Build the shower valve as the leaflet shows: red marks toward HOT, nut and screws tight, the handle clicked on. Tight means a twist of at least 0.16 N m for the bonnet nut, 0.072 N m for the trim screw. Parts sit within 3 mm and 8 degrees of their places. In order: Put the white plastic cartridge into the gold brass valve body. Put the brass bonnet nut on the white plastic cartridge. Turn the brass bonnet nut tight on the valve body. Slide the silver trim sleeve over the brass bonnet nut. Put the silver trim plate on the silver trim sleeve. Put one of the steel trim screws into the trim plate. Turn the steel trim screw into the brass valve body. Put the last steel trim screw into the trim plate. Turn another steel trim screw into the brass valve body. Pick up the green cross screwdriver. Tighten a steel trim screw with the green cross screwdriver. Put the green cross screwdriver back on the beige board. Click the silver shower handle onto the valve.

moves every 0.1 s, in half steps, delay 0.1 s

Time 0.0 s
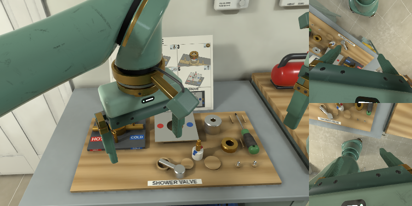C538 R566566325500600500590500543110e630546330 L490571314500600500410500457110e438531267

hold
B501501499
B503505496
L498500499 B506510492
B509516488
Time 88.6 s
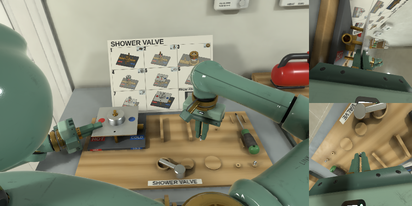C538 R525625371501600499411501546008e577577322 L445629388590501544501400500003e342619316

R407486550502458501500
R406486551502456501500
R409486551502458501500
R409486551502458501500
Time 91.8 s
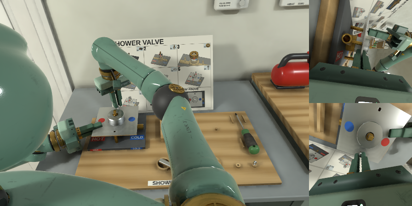C538 R456623409500600501418501442008e503580354 L445629388590501544501400500003e342619316

R501506498
hold
hold
R500506500
R500514500
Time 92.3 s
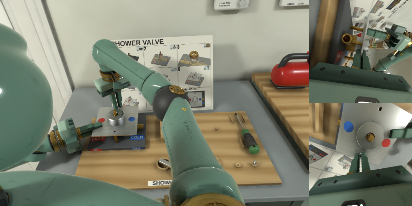C538 R456625409500600501419501442008e504581354 L445629388590501544501400500003e342619316

R501512498
hold
hold
R498500499500546500500
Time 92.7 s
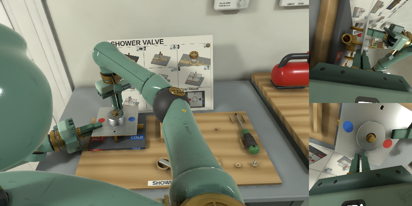C538 R457626409500600501419501442008e504582354 L445629388590501544501400500003e342619316

R498500499503592500500
R498500499503612500500
R498500499502612501500e508482503
R498500499502612501500
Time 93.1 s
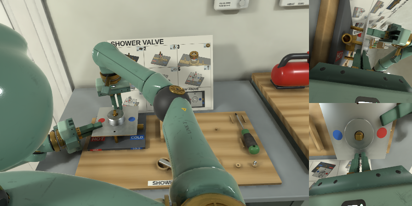C538 R457626409501600501402501481008e504581354 L445629388590501544501400500003e342619316

R498500499502614501500
R498500499502616501500
R498500499502614501500
R498500499502614501500
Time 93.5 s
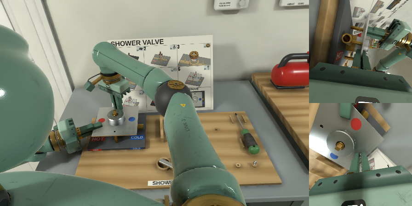C538 R457626409501600501419500558008e505577355 L445629387590501544501400501003e342619317

R498500499502612501500
R498500499502616501500e500480500
R498500499502614501500
R498500499503612500500
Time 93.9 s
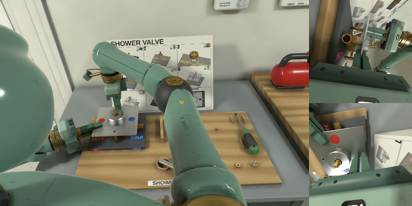C538 R457627409500600501500499600008e505574355 L445629387590501544501400500003e342619317

R498500499503614500500
R498500499502616501500
R498500499502614501500e500480497
R498500499502614501500
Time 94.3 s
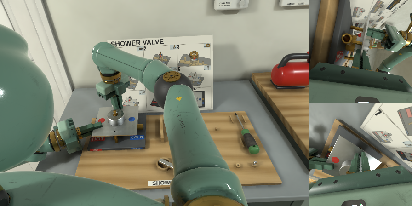C538 R457627409501600501565499576008e505571355 L445629387590501544501400500003e342619317

R500500500502612501500
R500500500502614501500
R500500500503614500500
R500500500503614500500e492478497
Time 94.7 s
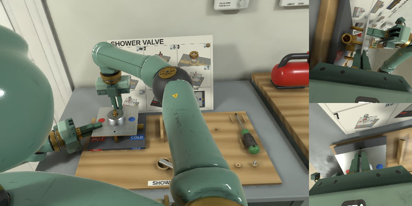C538 R456627409500600500600500493008e504567354 L445629387590501544501400501003e341619317

R500500500503616500500
R500500500502614501500e498492499
R500500500502606501500
R500500500502568501500
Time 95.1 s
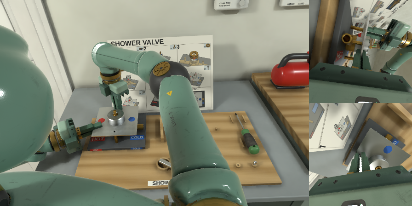C538 R456627409501600500562500421008e503564354 L445629387590501544501400500003e341619317

R500500500501526498500
hold
hold
R501500498502500501515
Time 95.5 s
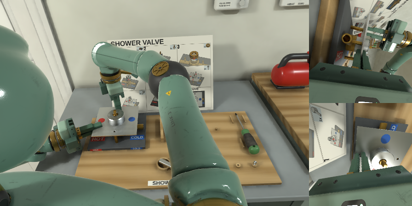C538 R456627409501600500535500406008e502564353 L445629387590501544501400500003e341619317

R501500498502500501509
hold
hold
R498498499500492500500
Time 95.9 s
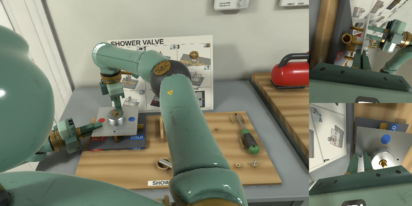C538 R457627409500600501535501406017e503563354 L445629388590501544501400500003e341619317

R500498500498454499500
R500498500498414499500
R501500498498392499500
R501500498497388500500
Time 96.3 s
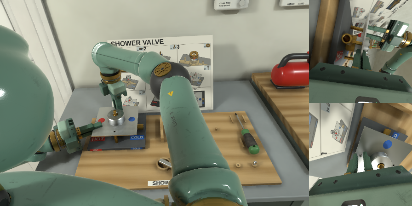C538 R456627409501600501554500416017e503565354 L445629388590501544501400500003e341619317

R501500498497390500500
R500498500500390500500e503510502
R498500499500390500500
R498498499498390499500
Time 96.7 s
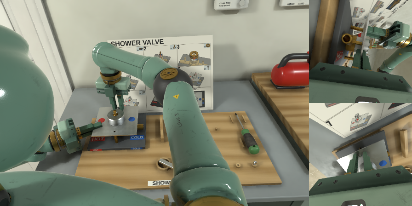C538 R457627409501600501600500491017e505569354 L445629388590501544501400500003e341619317

R501500498498390499500
R501500498498388499500
R501500498498388499500
R498498499498388499500
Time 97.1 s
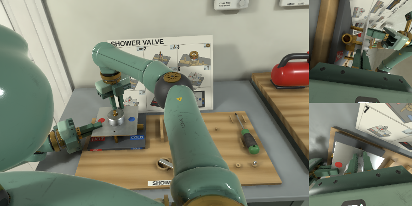C538 R456627409501600501576499565017e505572355 L445629388590501544501400500003e342619317

R498498499498390499500e497510500
R500500500498388499500
R501500498499388502500
R500498497499390502500
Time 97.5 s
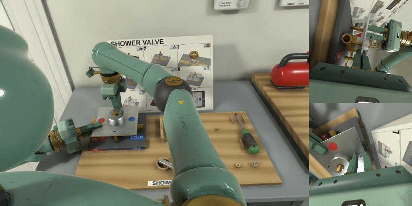C538 R456627409501600501504499600017e505575355 L445629388590501544501400500003e342619317

R501498498498390499500
R500500500498388499500
R500500500498388499500
R498498499500390500500e500508500
